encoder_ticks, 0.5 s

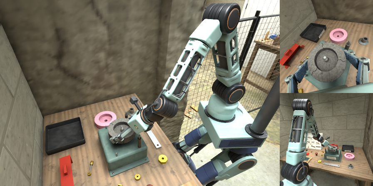R joints -15 20 18 122 -77 44 -57, 536 113 948, 59 -33 -74, -50 -87 -1, 123. Torso joints 306. Base. Camera 474 648 1527, -3 -82 -58, -100 4 0
1877,2280,2258,3439,1176,2546,1397,123,306,0,0,2048

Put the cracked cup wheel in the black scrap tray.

1937,2253,2260,3324,1290,2539,1176,112,306,0,0,2048
